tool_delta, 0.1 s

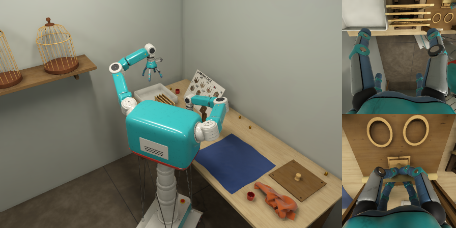R 106 1268 1624, -7 100 -3, 24 4 97, 8, tips 0 -9 122, 9 0 121, 0 13 121, -12 0 122. L -167 941 1800, 0 100 0, 97 0 -22, 126, tips 0 73 123, 73 0 123, 0 -73 123, -73 0 123. Base. Camera 1353, -1 59 81, 100 2 0

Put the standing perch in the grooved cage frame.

R500500500500500500502t500499501i501500500m500502500r499500500 L500500500 B500500500
